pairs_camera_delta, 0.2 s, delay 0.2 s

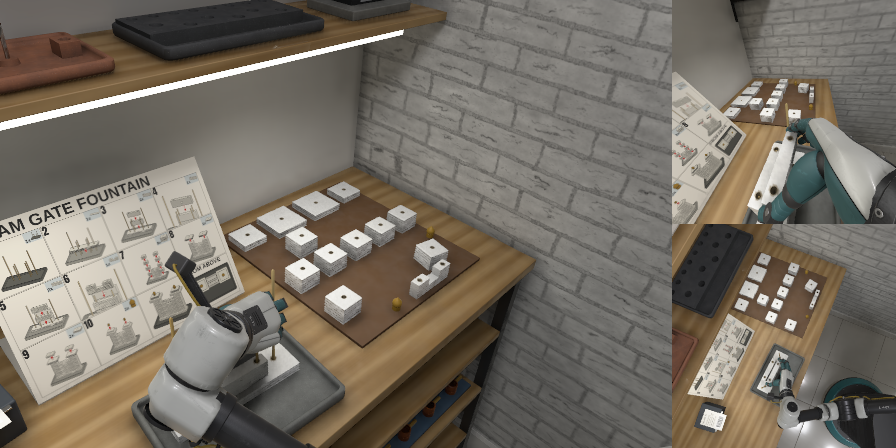R -158 149 818, -46 32 83, 76 -34 55, 96, tips 16 -16 120, 21 111 121, 4 111 122, -12 106 122, -28 103 103. Base. Camera 1575, 6 -83 -56

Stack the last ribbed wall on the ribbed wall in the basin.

position x=-2 y=+22 z=+15 rotation rx=+0.2 ry=-0.2 rz=-0.2 thumb thumb_x=+0 thumb_y=+4 thumb_z=+1 index index_x=+0 index_y=-5 index_z=+2 middle middle_x=+0 middle_y=-1 middle_z=+1 ring ring_x=+0 ring_y=+0 ring_z=+0 little little_x=+0 little_y=+1 little_z=-1 | base forward=+0 left=+0 turn_left=+0.0
